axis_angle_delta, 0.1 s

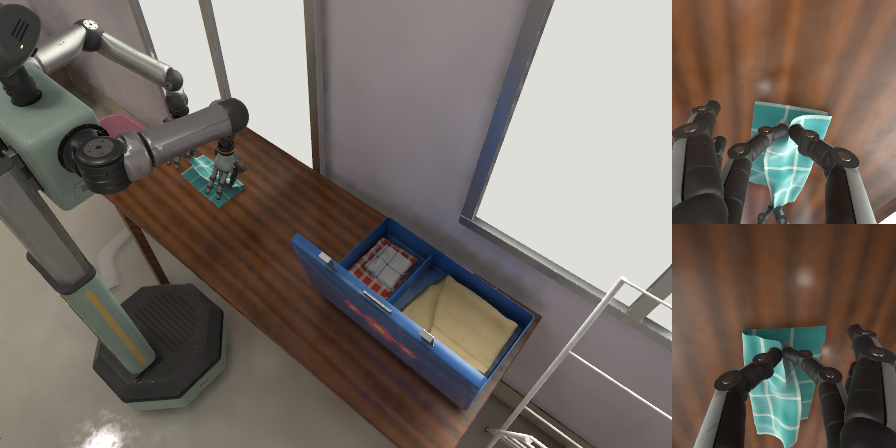R 486 -83 63, -15 -1 -99, -99 -6 15, 0, tips 0 -11 145, 23 78 145, 0 6 147, -23 87 142. L 480 141 68, -13 -8 -99, 99 6 -14, 0, tips 0 14 144, 23 -78 145, 0 -2 146, -23 -77 145. Base. Camera -193 -1177 1452, 45 39 -80, 65 -76 0

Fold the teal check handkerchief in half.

right position: -1.4 -0.1 -1.2; thumb: 0.0 1.4 -0.7; index: 0.0 0.1 -0.1; middle: 0.0 -2.2 -1.2; ring: 0.0 0.1 -0.1
left position: -1.5 -0.1 -1.3; rotation: 0.40 0.60 0.69 0.1; thumb: 0.0 -1.2 -0.5; index: 0.0 0.0 0.0; middle: 0.0 1.8 -1.0; ring: 0.0 -0.1 0.0
base: 0.0 0.0 0.0
